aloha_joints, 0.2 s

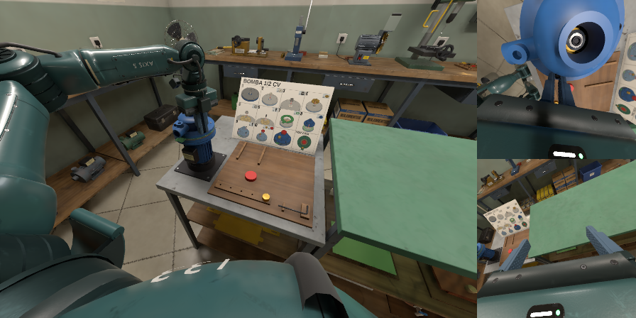R joints 104 121 -37 111 -63 93 10, 214 -502 483, 86 4 -50, -4 -99 -14, 110. L joints 112 52 -107 90 -76 91 100, 497 300 211, 0 -1 -100, 90 -44 1, 9. Torso joints 322. Base. Head 20 42. Camera 107 29 496, 69 26 -68, 35 -94 0
[1.957, 0.911, -1.864, 1.569, -1.328, 1.581, 1.745, 0.08, 1.818, 2.103, -0.639, 1.944, -1.107, 1.618, 0.176, 1.00, 0.322, 0.000, 0.000, 0.000, 0.355, 0.741]

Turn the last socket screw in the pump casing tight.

[1.956, 0.919, -1.859, 1.574, -1.329, 1.591, 1.229, 0.00, 1.816, 2.101, -0.635, 1.943, -1.107, 1.620, 0.178, 1.00, 0.322, 0.000, 0.000, 0.000, 0.353, 0.741]
